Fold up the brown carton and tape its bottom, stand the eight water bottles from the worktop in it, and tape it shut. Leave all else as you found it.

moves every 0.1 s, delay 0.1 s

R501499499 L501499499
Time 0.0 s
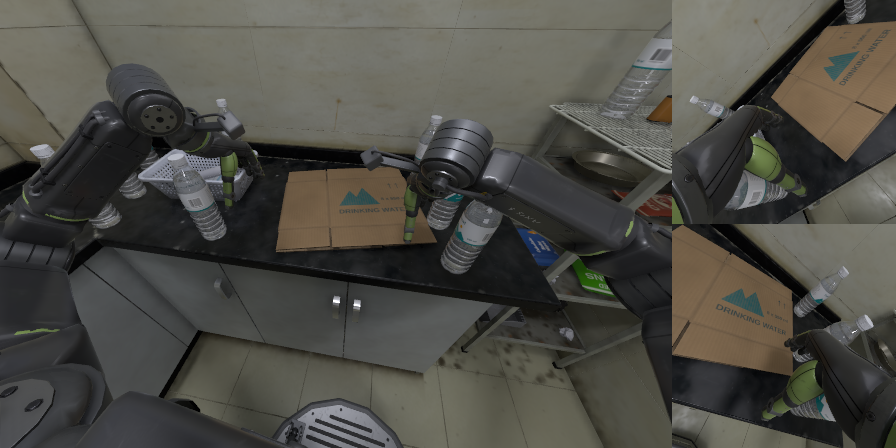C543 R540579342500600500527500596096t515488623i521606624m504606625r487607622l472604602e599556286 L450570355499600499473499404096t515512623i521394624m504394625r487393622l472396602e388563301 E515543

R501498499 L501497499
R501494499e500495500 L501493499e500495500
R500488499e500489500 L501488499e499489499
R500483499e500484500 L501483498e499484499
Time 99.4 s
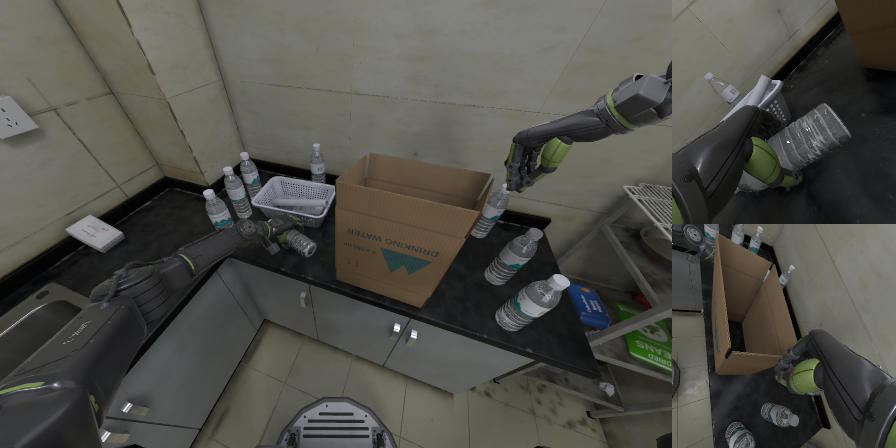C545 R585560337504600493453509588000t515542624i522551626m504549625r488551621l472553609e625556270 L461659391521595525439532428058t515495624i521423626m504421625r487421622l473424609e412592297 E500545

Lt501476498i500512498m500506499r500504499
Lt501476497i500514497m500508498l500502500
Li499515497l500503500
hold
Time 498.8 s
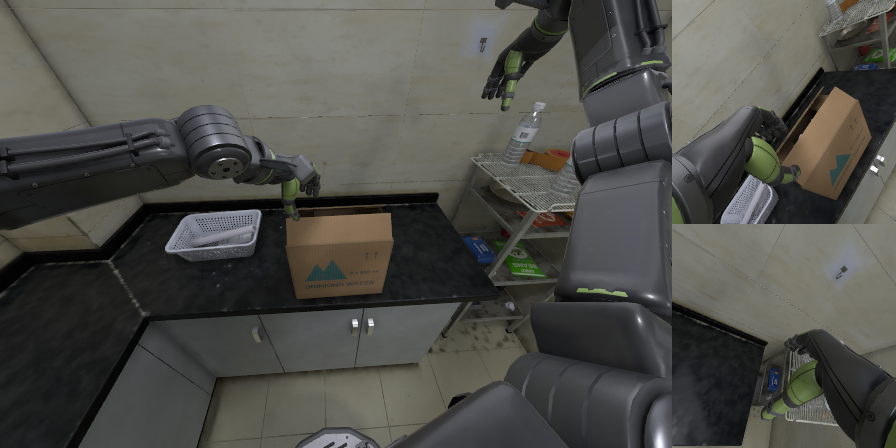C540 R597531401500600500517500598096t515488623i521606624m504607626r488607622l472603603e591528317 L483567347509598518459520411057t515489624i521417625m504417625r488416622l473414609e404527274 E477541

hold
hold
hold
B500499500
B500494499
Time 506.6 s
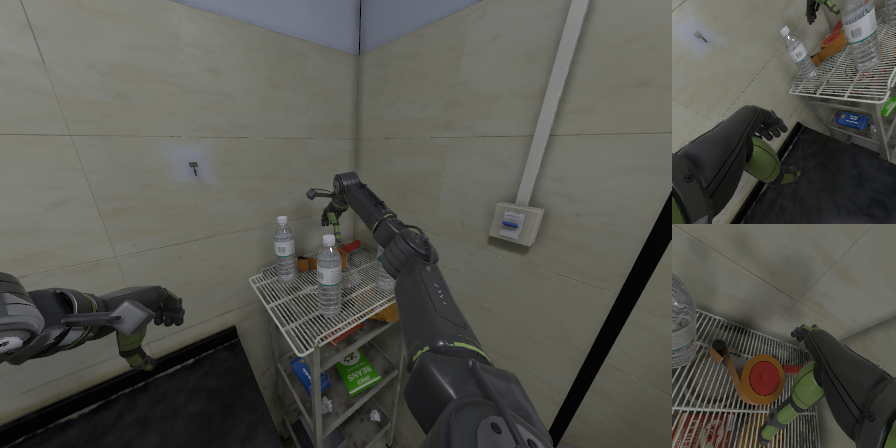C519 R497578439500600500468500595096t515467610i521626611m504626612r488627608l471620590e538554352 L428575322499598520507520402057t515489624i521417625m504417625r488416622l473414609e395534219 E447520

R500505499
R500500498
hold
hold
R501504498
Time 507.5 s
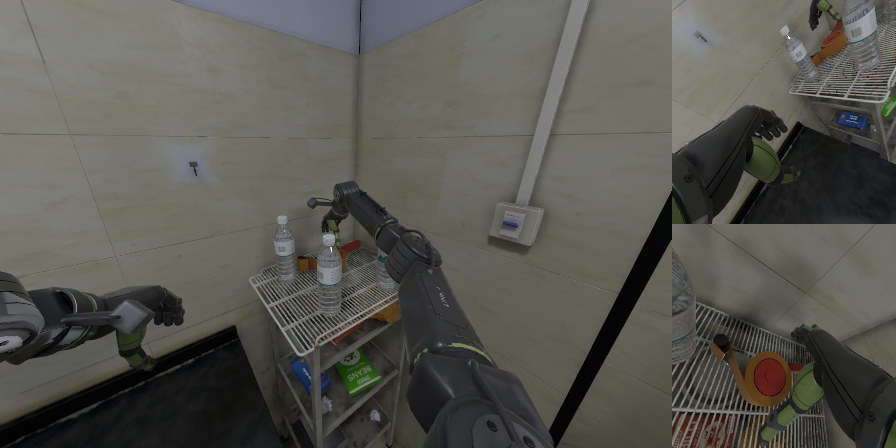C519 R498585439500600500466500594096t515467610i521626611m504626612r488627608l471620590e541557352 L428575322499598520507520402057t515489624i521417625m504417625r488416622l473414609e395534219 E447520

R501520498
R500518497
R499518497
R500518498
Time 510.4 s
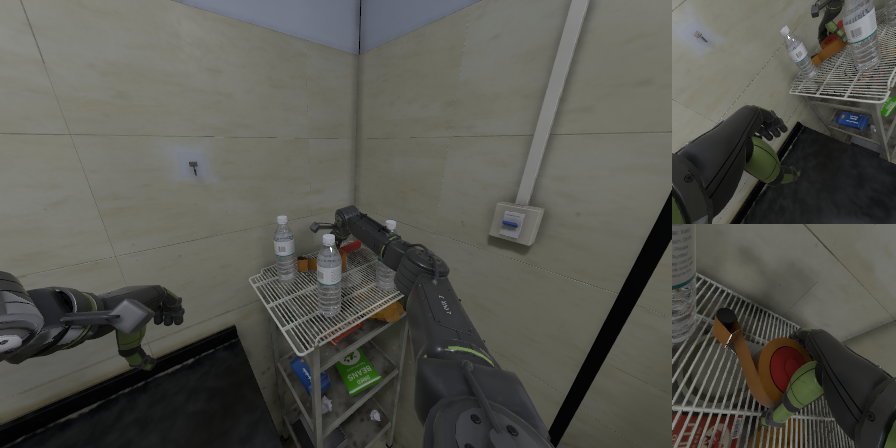C519 R498601439500600500465500594096t515483620i521619616m504609624r488608621l473599605e544563351 L428575322499598520507520402057t515489624i521417625m504417625r488416622l473414609e395534219 E447520

Rt500504502r500495500
Rt500504502r500494500
Rt500516503i500490504m500495501r500503500l499506497
Rt501534504i500481507m500489502r500504500
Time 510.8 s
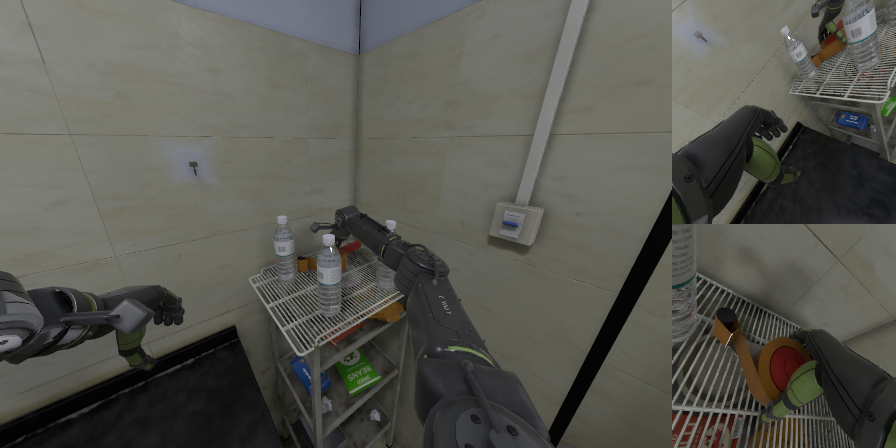C519 R498601439500600500465500594096t515487623i521617618m504610623r488605621l473601604e544563351 L428574322499598520507520402057t515489624i521417625m504417625r488416622l473414609e395534219 E447520

R500498498t501548500i500476507m500484502r500501501
Ri499478506m500481502r500495502
Rt500546500i499470508m500473502r500492502l500498501
hold
Ri499472508
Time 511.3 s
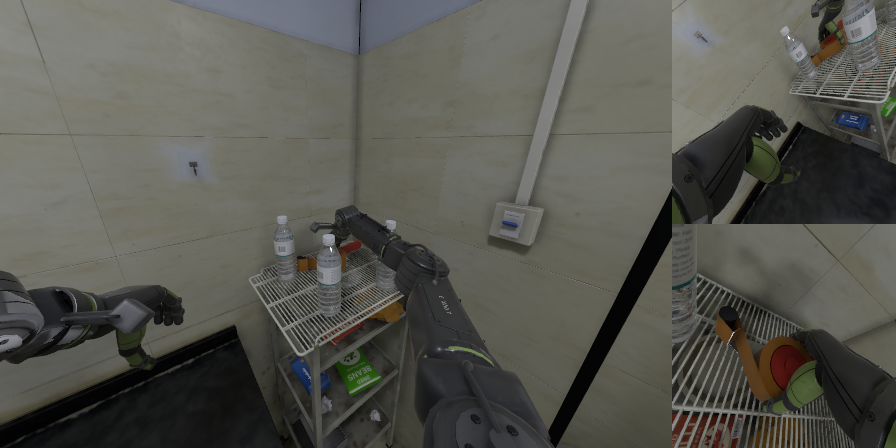C519 R498601439500600500465500594096t516493624i521612620m503609624r487606622l472604603e544563351 L428574322499598520507520402057t515489624i521417625m504417625r488416622l473414609e395534219 E447520

Rt500551500i499473507m501476502r501495501l500501499
Rt500526503i499486504m501488501r501498501l500501500
Rt500501500i500499500m500500499r501500500
Rt500499500i500501499m500502499r500502499l500501499
Rt500498500i500503498m500504498r500504498l500504498
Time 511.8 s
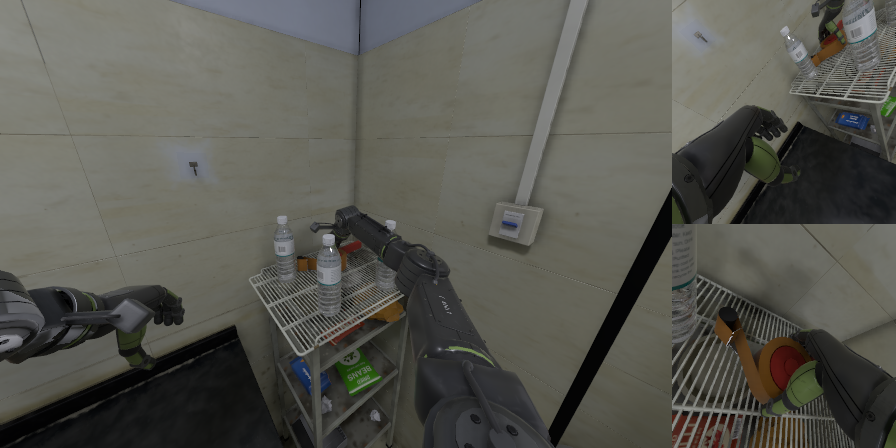C519 R498601439500600500465500594096t516489623i521614619m503610624r487606622l472604602e544563352 L428575322499598520507520402057t515489624i521417625m504417625r488416622l473414609e395534219 E447520

Rt500494498i500509493m500509494r500509495l500510493
Rt499481489i500515488m500516487r500519488l499515488
Rt500477482i500514488m501512490l499510491
Rt500487489i500506494m501506495r501509493l499506495
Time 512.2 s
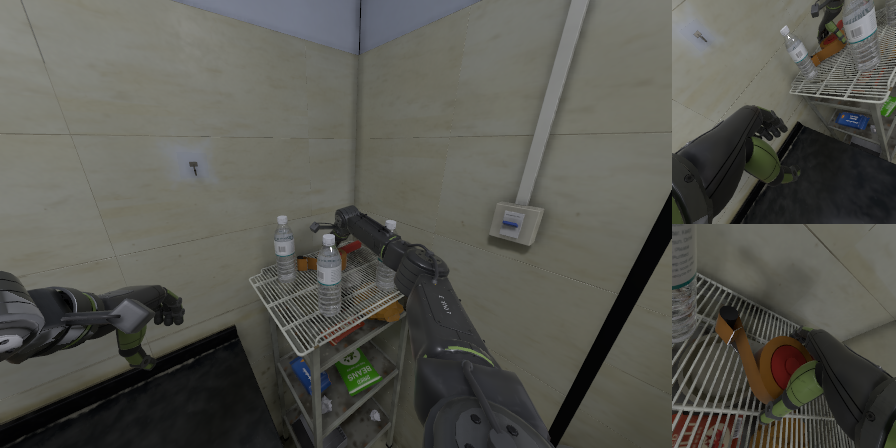C519 R498601439500600500465500594096t516474617i521627609m503623614r487621613l471617593e544563351 L428575322499598520507520402057t515489624i521417625m504417625r488416622l473414609e395534219 E447520

Rt499498497i500499501l499504496
Ri500495505
hold
Rt500501501i500497503
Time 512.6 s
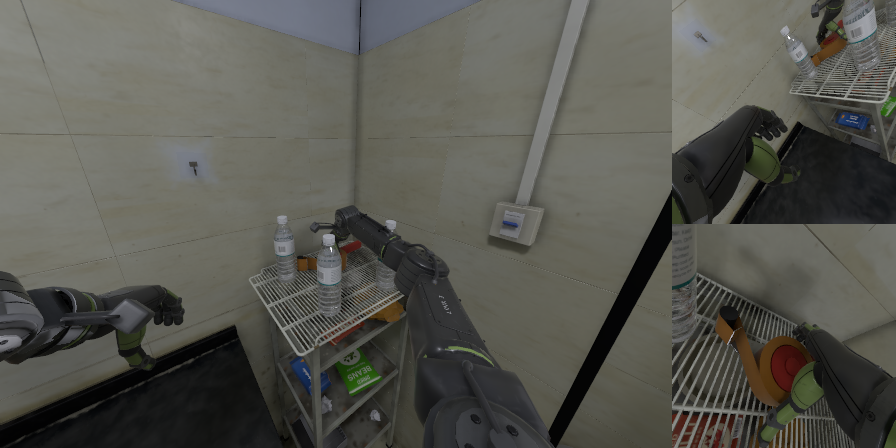C519 R498601439500600500465500594096t515467610i521627609m504626612r488626609l470621588e544563351 L428574322499598520507520402057t515489624i521417625m504417625r488416622l473414609e395534219 E447520

hold
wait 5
R500497498
R499496499
R498495499
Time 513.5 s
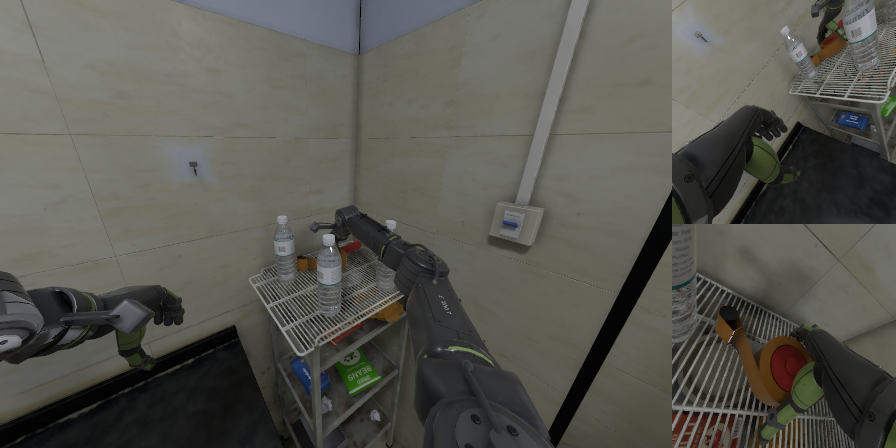C519 R498601439500600500465500594096t515468611i521625611m504626612r488626609l470622587e544563351 L428574322499598520507520402057t515489624i521417625m504417625r488416622l473414609e395534219 E447520

R498495499
R499496498
hold
hold
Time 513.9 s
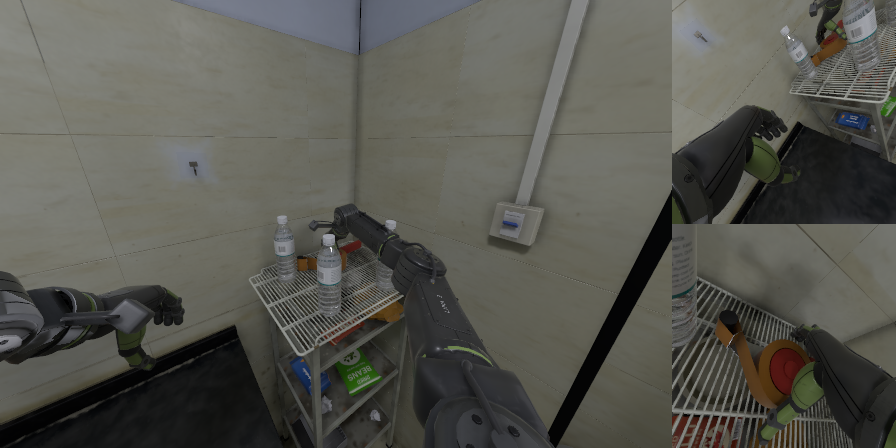C519 R497600439500600500465500594096t515468611i521625611m504626612r488626609l470622587e543562352 L428575322499598520507520402057t515489624i521417625m504417625r488416622l473414609e395534219 E447520

Rt500503503i500495504m500495504r500495504l502495505
Rt500505503
Ri500494504m500495504r500495504l501496504
Ri500494504m500495504r500495504l500496504
Rt500501501m500495504r500495504l500496504
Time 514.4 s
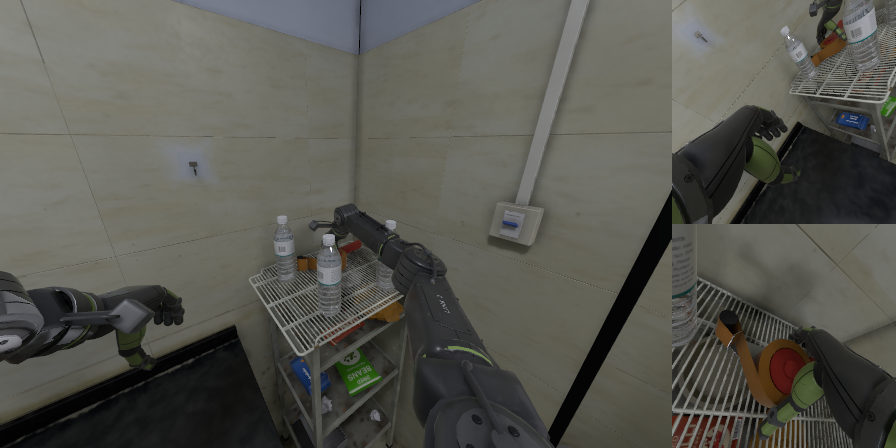C519 R497600439500600500465500594096t515472614i521619616m504621616r488620613l472617593e543562352 L428574322499598520507520402057t515489624i521417625m504417625r488416622l473414609e395534219 E447520

Ri500496503m500495503r500495504l500495504
Rt500495497i500496503m500495503r500494504l500495504
Ri500495503m500495503r500493504l500496503
Ri500494503m500496503r500493503l500495503
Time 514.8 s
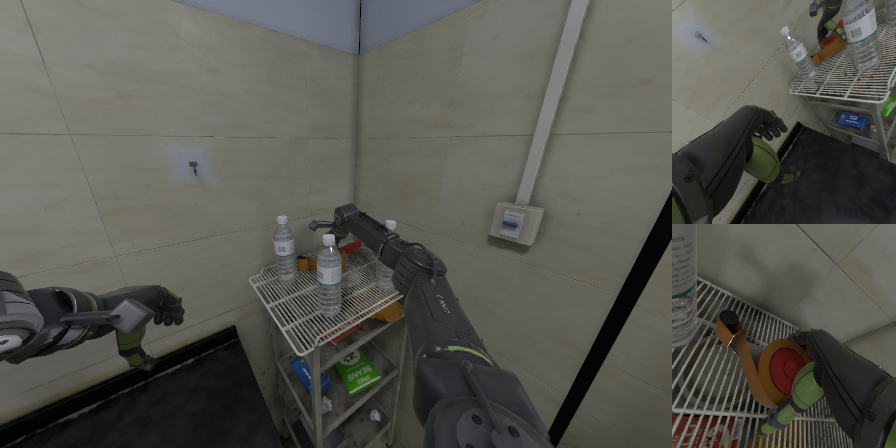C519 R497600439500600500465500594096t515470613i521614620m504614621r488613619l472610598e543562352 L428574322499598520507520402057t515489624i521417625m504417625r488416622l473414609e395534219 E447520

Ri500499500m500495503r500493502l500496503
Rm500495503r500494501l500496503
Rm500495502l500496502
Ri500501500m500495501r500499500l500496503
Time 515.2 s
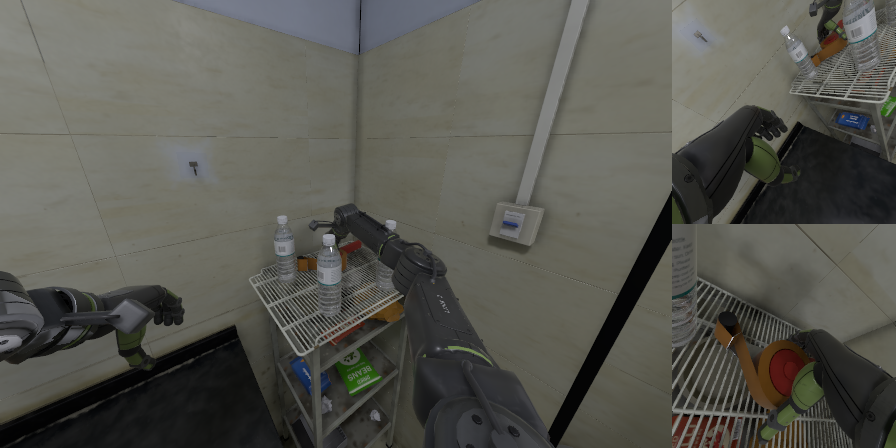C519 R497600439500600500465500594096t515468611i521612620m504608625r488605621l472605602e543562352 L428575322499598520507520402057t515489624i521417625m504417625r488416622l473414609e395534219 E447520

Rt500504503i500499501m500499500l500499500
Rt500515508i500491503m500495500l500501500
Rt501529512i499483504m500490501
Rt502538511i499478504m500487501
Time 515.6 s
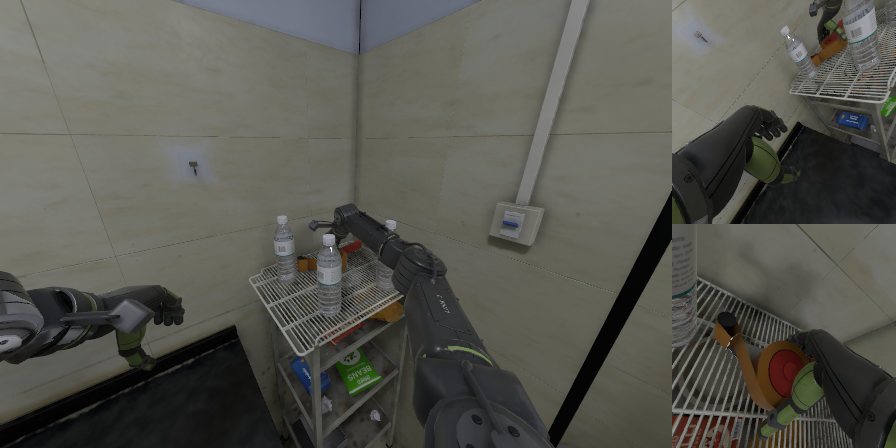C519 R497600439500600500465500594096t515478617i521607622m504605625r488605621l472604603e543562352 L428574322499598520507520402057t515489624i521417625m504417625r488416622l473414609e395534219 E447520

Rt502532507m500489501
Rt501537504i499473505m500479499r500492502l500493504
Rt500545501i499469504m500475499l501490505
Rt499544501
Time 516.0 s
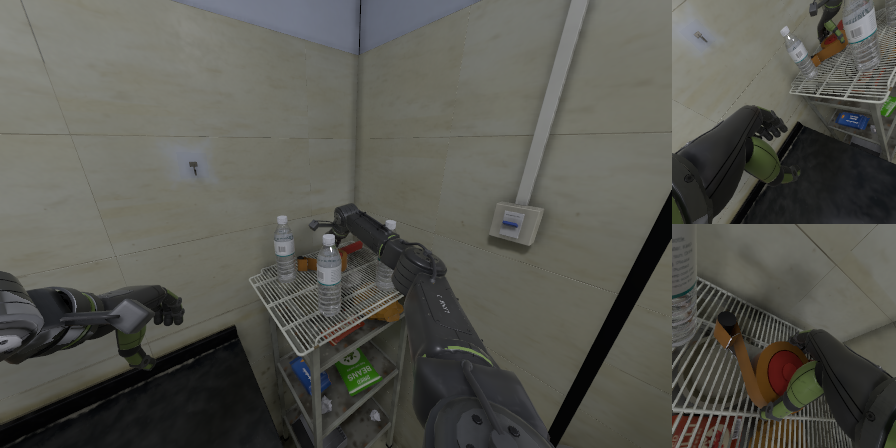C519 R497600439500600500465500594096t517488622i521603624m504602625r488601622l472600605e543562352 L428574322499598520507520402057t515489624i521417625m504417625r488416622l473414609e395534219 E447520

hold
hold
R500497498t497544500
R500493498
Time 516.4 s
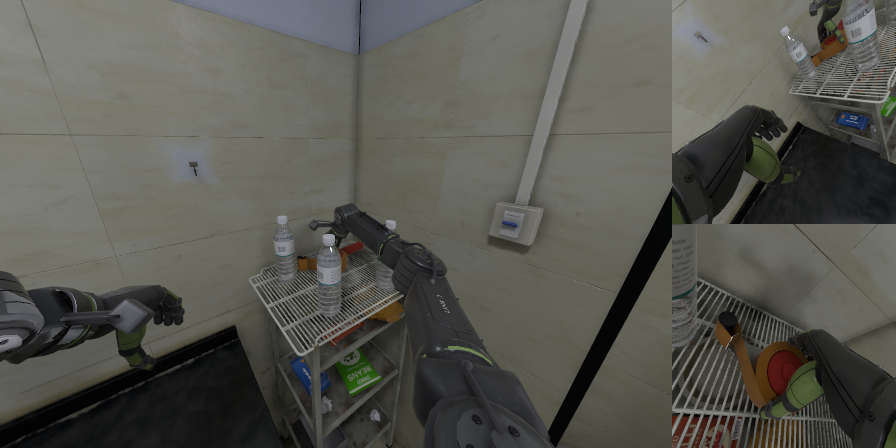C519 R497599440500600500465500594096t517488623i521603624m503603625r487601622l473594608e543562352 L428574322499598520507520402057t515489624i521417625m504417625r488416622l473414609e395534219 E447520

R499487498
R498481497t496543500i499467503m502474498
R498479496
R498478496t495543500
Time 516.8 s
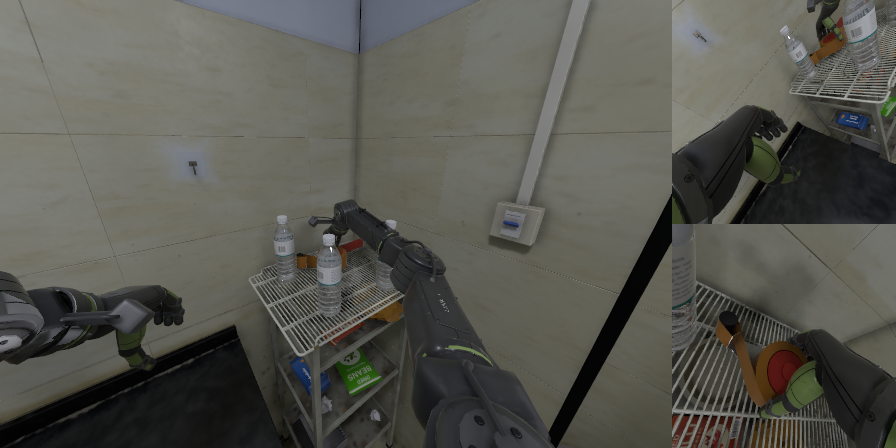C519 R497595439500600499465501594096t517488623i521604624m503604625r487602622l473594608e542560351 L428575322499598520507520402057t515489624i521417625m504417625r488416622l473414609e395534218 E447520

R499482497
R499488498
R500494498t494543500r501495501
hold
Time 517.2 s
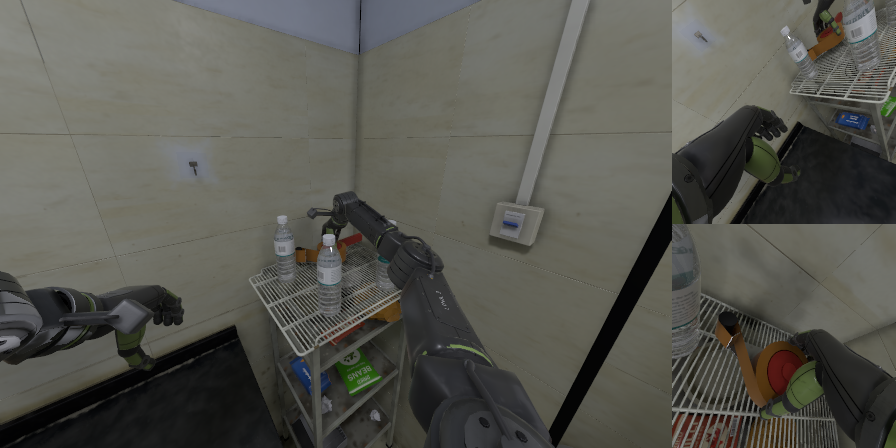C519 R496590439500600499465501594096t517488623i521604624m504604625r487602622l473594608e540559352 L428574322499598520507520402057t515489624i521417625m504417625r488416622l473414609e395534219 E447520

hold
hold
hold
Rt496542501m501472499l500497501
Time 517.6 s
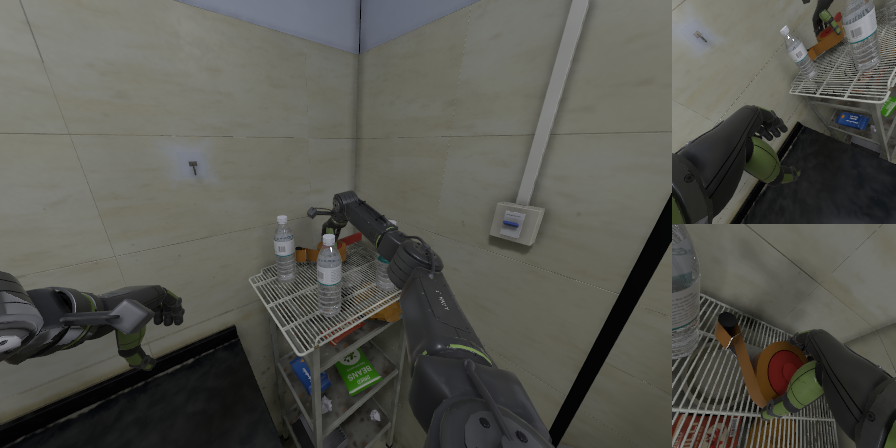C519 R496590439500600499465501594096t514488623i521604624m504604625r488602622l473594607e541559352 L428574322499598520507520402057t515489624i521417625m504417625r488416622l473414609e395534219 E447520

R501493498 L501499498501501502500
R503487498 L502499498502503505500
R506477497t499541501l499500500 L505499497504505509500
R509466496 L507499496506508514500
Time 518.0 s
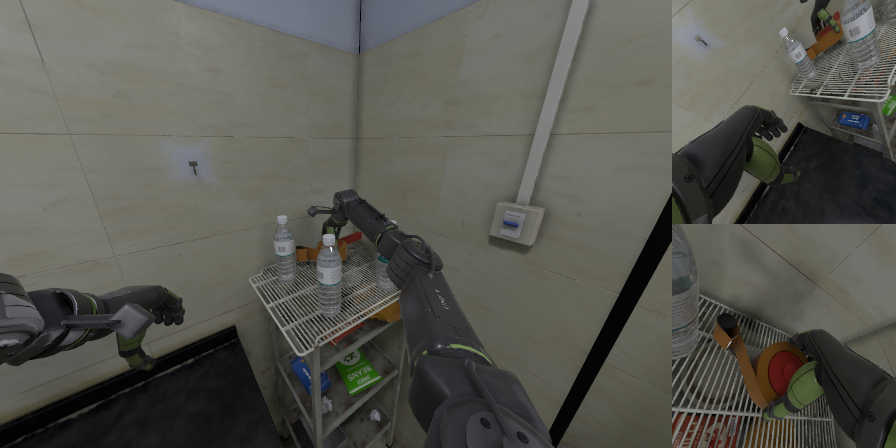C519 R497587439500600499465501594096t513487622i521603624m504603625r488602622l472593608e540557351 L428575322494597522503523403057t515489624i521417625m504417625r488416622l473414609e396534218 E447520

R509458494 L509499496507511518500
R508455492 L509500495507512520500
R505454491e490475498 L508502495508512520500e502496501
R503453489 L507502496509512521500
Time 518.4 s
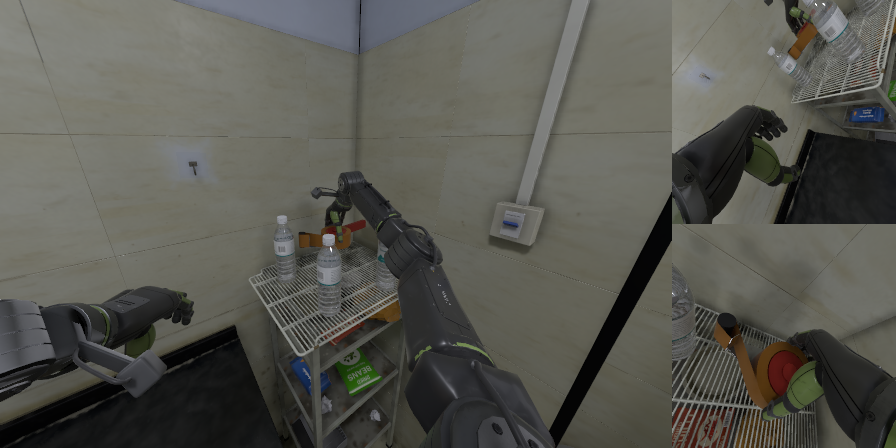C519 R501570437500600499465501594096t514487622i521603624m504603625r488602622l472593608e538549351 L431575321473590535480530407057t515489624i521417625m504417625r488416622l473414609e396532218 E447520

R501453486 L506501496508511521500
R500454484501500501500 L506502495508512520500
R497454481502499503500t499541501l501500500 L506502495508512520500
R494455478503499505500 L507502496508512521500
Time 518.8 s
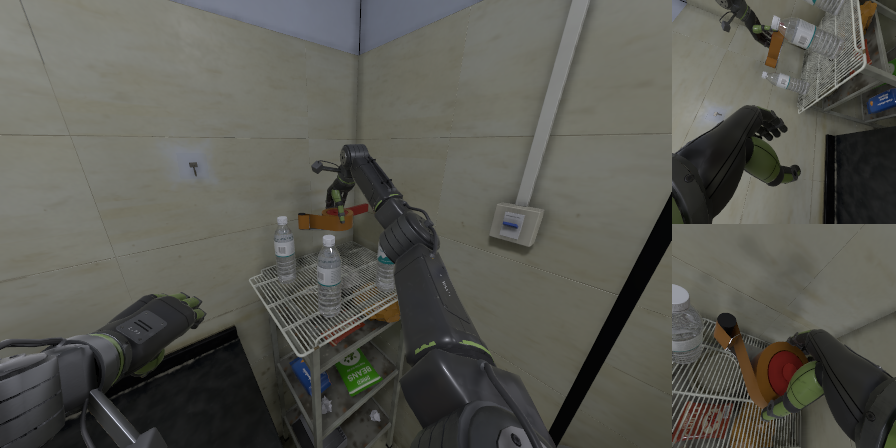C519 R501552433498600500465499594096t514487622i521603624m504603625r488602622l472593608e536540349 L433576321455573552455531417057t515489624i521417625m504417625r488416622l473414609e395534217 E447520

R491457475503498507500 L507502496508512521500
R490457474503498509500 L506503496508512521500e497508500
R487458472502498510500 L505503496508512520500e497507499
R484462470501497510500 L505503496508512520500e497508499
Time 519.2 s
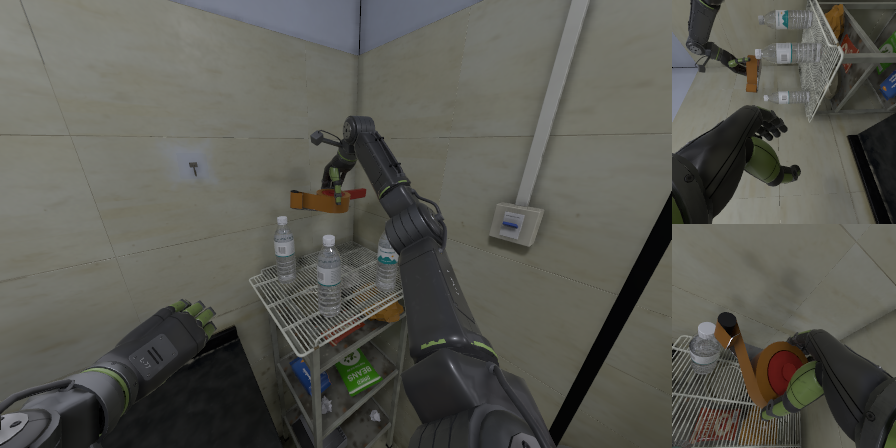C519 R496534423487599504463491592096t515487622i521603624m504604625r488602622l472593608e538536348 L435576321446550568432522430057t515489624i521417625m504417625r488416622l473414609e393537217 E447520

R480464469501496510500 L504502496508511519500e497508499
R479467468500496510500 L503502496507510518500
R477469467499496511500t498540501e501493497 L503501497506508514500
R477472466498496511500 L502501498504505509500
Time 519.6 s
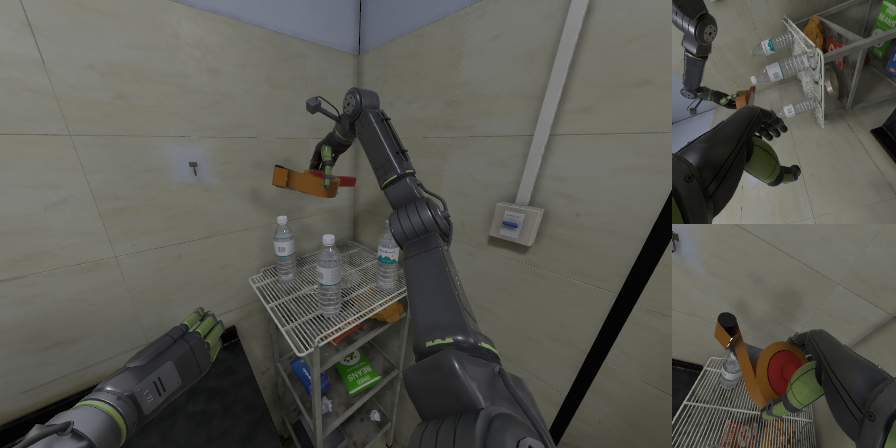C519 R487519411471596503460485590096t515487622i521603624m504603625r488602622l472593608e539533347 L437576321448527581418508444057t515489624i521417625m504417625r488416622l473414609e392540216 E447520

R477475464497496511500 L501500498502503504500
R476478463496495510500
R475482462495494510500t497539501i498467503 L500498498500500500500
R474485460494494509500
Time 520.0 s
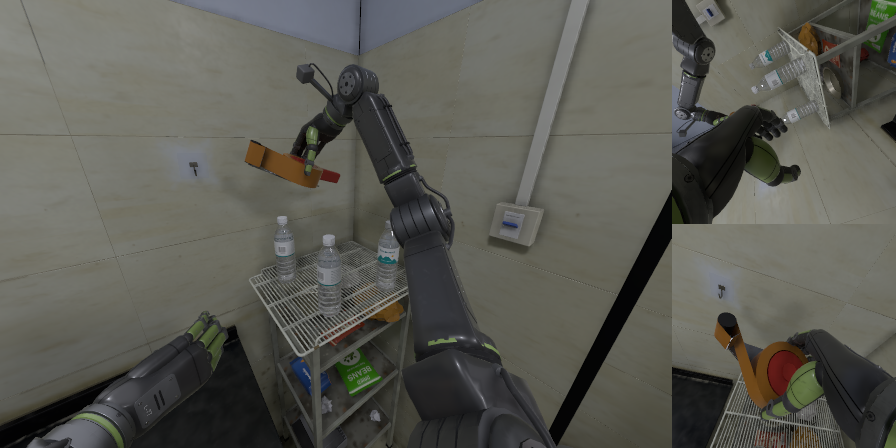C519 R476510396457590496456483588096t515487622i521603624m504603625r488602622l472593608e538533347 L438577321449522583415505447057t515489624i521417625m504417625r488416622l473414609e391541215 E447520

R474488460493495508500
R475491460492495508500e497503501
R476495459491494508500 L501499498
R476498458490494507500
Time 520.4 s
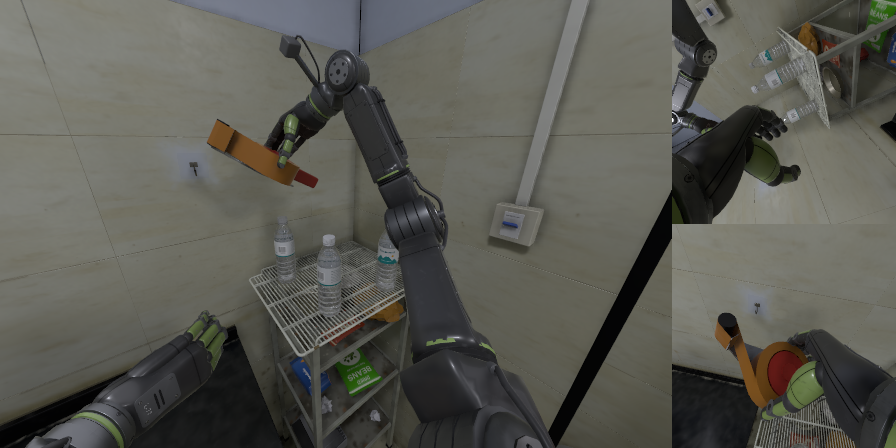C519 R464506379447583483451487586096t515487622i521603624m503603625r488602622l472593608e536535348 L438577321449522583415504447057t515489624i521417625m504417625r488416622l473414609e392541216 E447520

R476501459489494507500
R476504459488494506500
R477508459487495505500
R478511459486495504500e497511503
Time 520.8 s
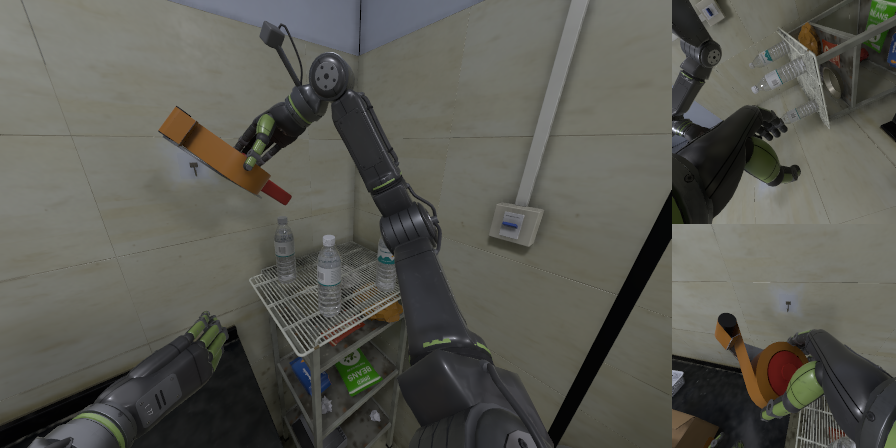C519 R453508361441573465445496583096t515487622i521603624m503603625r487602622l472593608e533539349 L438577321449522583415504447057t515489624i521417625m504417625r488416622l473414609e392541216 E447520

R479515460485495503500e498511503
R480518462484495502500e496514504
R480521463484495501500e495515504
R479524465483495499500m503472498r501494501e495514503
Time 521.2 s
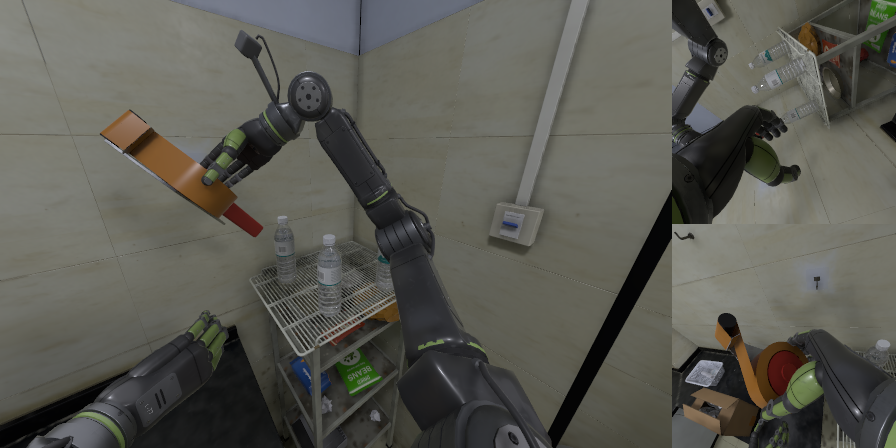C519 R443515344442560445439512578096t515487622i521603624m503603625r487602622l472594608e532544351 L438576321449522583415504447057t515489624i521417625m504417625r488416622l473414609e392541216 E447520

R479528468483496498500e493518504
R479531470483497498500e493520504
R479532474484497497500e494519503
R480533477485498497500e493518502
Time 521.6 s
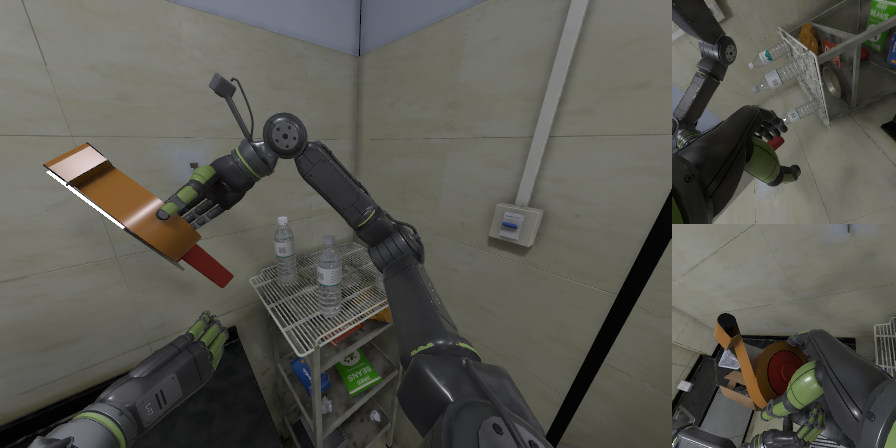C519 R434528330447545428435533569096t515487622i521603624m504604625r488602622l473594608e529552352 L438577321449522583415504447057t515489624i521417625m504417625r488416622l473414609e392541216 E447520

R483528481488498497500e492514501
R488519487492498498500
R494510492495499499500
Rt498539502m502472499l499499501
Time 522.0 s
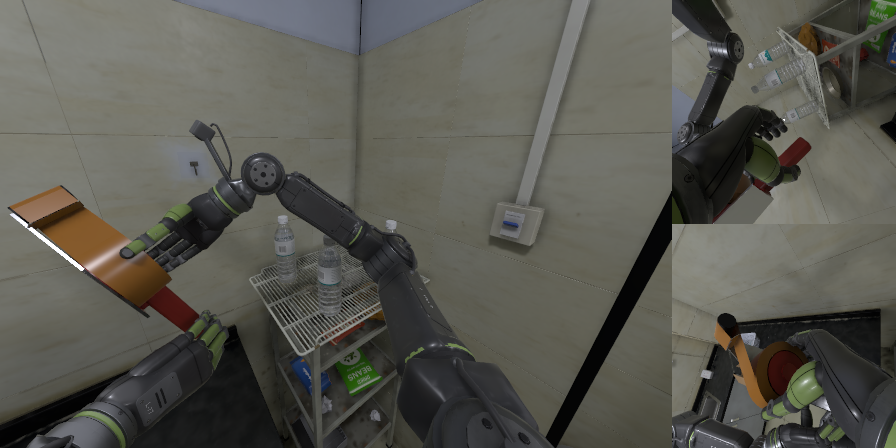C519 R427538323451535420435546560096t515487622i521603624m504604625r488602622l473594608e527556353 L438576321449522583415504447057t515489624i521417625m504417625r488416622l473414609e392540216 E447520

R500499498
hold
Rt499539502i497467503l501501500
E508501
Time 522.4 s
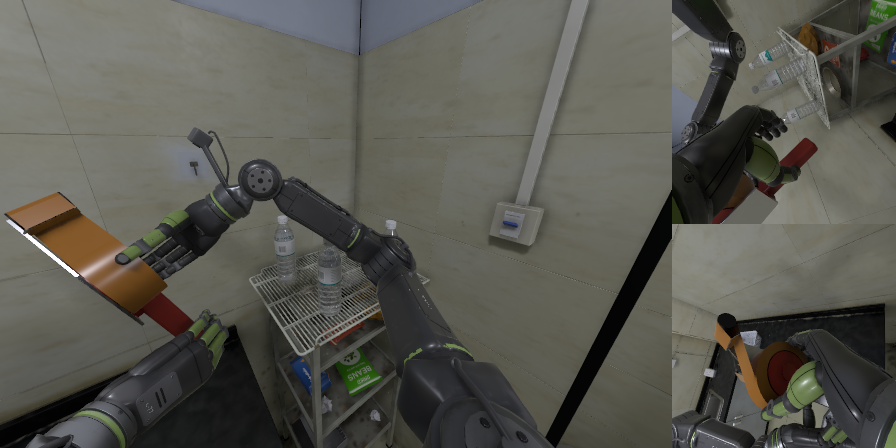C519 R427539323451534420435547560096t515487622i521603624m504603625r488602622l472592608e527557353 L438576321449522583415504447057t515489624i521417625m504417625r488416622l473414609e392540216 E447520

Rl501499500 E532505
Rl500499500 E565510
E597515
E614518
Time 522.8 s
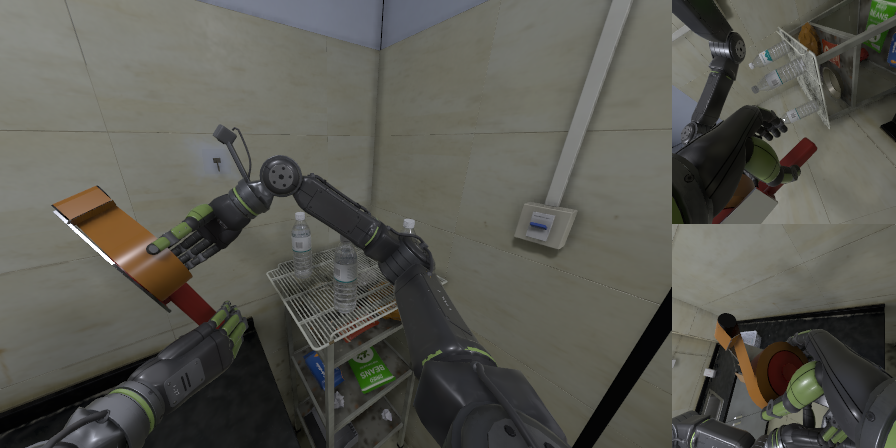C521 R443538333438534429445547570096t515487622i521603624m504603625r487602622l472593608e547556347 L454576330463522590408504462057t515489624i521417625m504417625r488416622l473414609e391540234 E457521

E613518
E593514
E558509
hold
